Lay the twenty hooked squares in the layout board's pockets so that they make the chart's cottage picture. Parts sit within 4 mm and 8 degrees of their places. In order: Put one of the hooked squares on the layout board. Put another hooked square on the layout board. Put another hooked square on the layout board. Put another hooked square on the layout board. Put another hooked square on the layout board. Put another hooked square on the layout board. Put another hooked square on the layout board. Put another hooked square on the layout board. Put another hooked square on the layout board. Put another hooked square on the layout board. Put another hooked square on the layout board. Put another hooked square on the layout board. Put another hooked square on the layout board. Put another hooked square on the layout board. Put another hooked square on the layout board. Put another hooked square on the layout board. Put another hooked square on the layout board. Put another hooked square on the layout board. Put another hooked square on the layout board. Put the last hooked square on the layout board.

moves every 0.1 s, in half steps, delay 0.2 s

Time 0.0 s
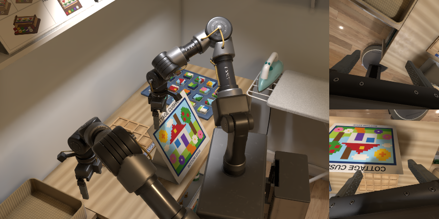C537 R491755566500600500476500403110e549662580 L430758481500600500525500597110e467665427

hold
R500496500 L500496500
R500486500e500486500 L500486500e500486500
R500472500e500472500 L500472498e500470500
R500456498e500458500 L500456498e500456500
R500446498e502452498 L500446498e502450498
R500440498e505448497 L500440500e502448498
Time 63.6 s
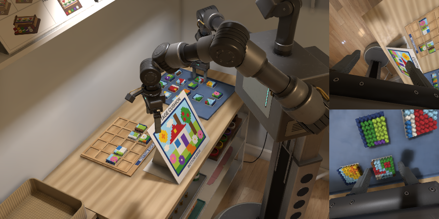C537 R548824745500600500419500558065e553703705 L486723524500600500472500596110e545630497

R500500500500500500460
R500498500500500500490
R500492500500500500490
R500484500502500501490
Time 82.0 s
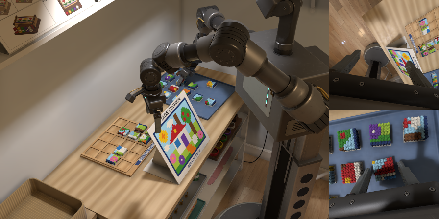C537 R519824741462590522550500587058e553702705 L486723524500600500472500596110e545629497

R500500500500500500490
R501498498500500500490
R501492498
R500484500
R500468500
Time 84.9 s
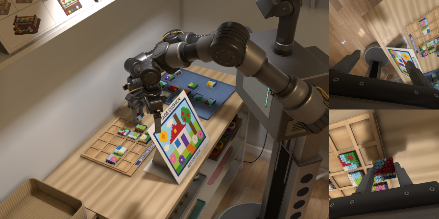C537 R457811642494600503549500587049e508719669 L486723524500600500472500596110e545629497

R419502388513498525500
R422504394515498526500
R426504402515500526500
R435506416513500525500
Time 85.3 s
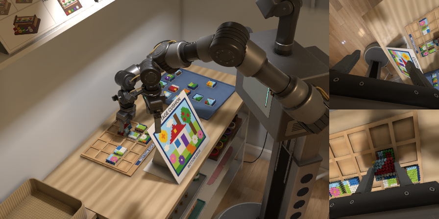C537 R441812620482598510549500587049e498723649 L486723524500600500472500596110e545629497

R447508430512500523500
R462510449510500519500
R473510467507500514500
R486508483
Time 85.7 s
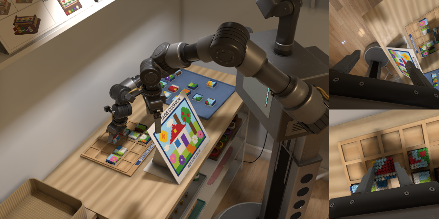C537 R429813603467593519549500587049e493725629 L486723524500600500472500596110e545629497

hold
hold
hold
hold
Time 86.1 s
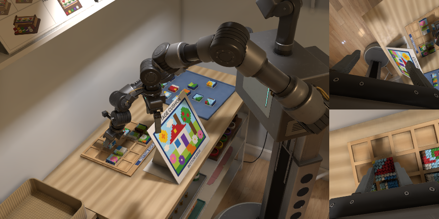C537 R425815598462590521549500587049e493727622 L486723524500600500472500596110e545629497

hold
R500514500
R500528500
R500534500
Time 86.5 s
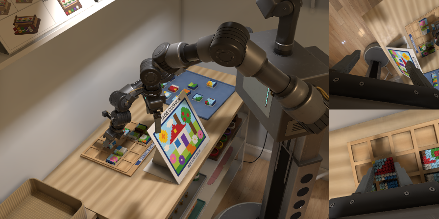C537 R425815598462590521549500587049e493727622 L486723524500600500472500596110e545629497

R500526500
R498518499
R500510500500500500510
R500504500500500500504
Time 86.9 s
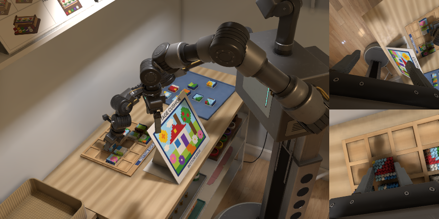C537 R425821598462590521549500587049e494730619 L486723524500600500472500596110e545629497

hold
hold
hold
hold
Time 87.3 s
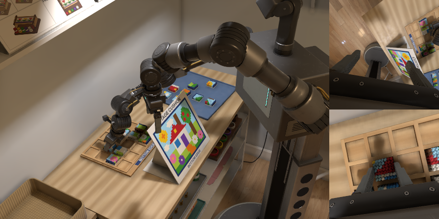C537 R425822598462590521549500587053e494730619 L486723524500600500472500596110e545629497

hold
R501492498
R500484500
R500468500
R502456504
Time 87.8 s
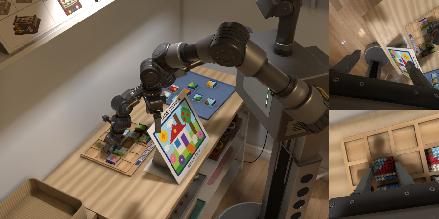C537 R425821598462590521549500587053e494730619 L486723524500600500472500596110e545629497

R510458519e493472544
R520470544500500500512
R532482570498500499500
R542488589497502497500
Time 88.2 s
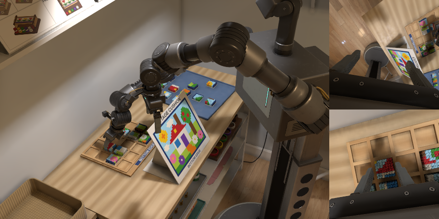C537 R425814599462590521549500587053e493726624 L486723524500600500472500596110e545629497

R552492611498502496500
R558492623498504496500
R564494631498502496500
R564494631498502496500
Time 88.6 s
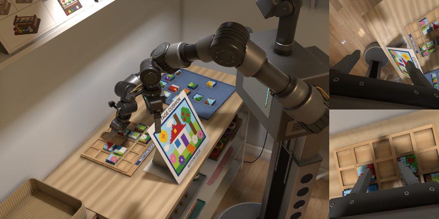C537 R433811615463590521550501587065e496724644 L486723524500600500472500596110e545629497

R565496633498502496500
R562498630498504496500
R564500631497504495500
R561498632
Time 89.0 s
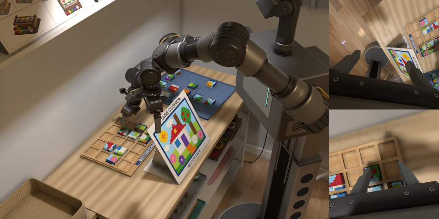C537 R445810641465591520551500586065e507720668 L486723524500600500472500596110e545629497

R561500632497502497500
R562500630497502497500
R562502630498502496500
R562502630498502496500
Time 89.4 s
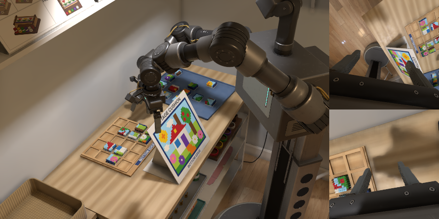C537 R457810666468593520553500585065e522714686 L486723524500600500472500596110e545629497

R562504630498502496500
R564504631497504497500
R563506633
R562506630498502496500
